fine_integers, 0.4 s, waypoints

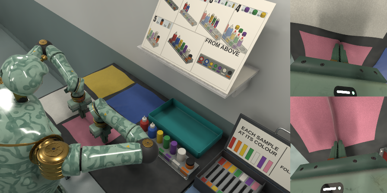R 389 -111 14, 0 0 -100, 100 -5 0, 2. L 401 102 14, 0 1 -100, 100 -5 0, 2. Base. Camera 11 -803 962, 51 55 -66, 73 -68 0
38936,-11072,1365,22770,21583,31,234,40103,10160,1369,-22751,-21626,-75,236,0,0,0

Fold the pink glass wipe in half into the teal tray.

38924,-11149,1811,22715,21647,-43,0,40079,10228,1816,-22797,-21585,-54,85,16,46,-2
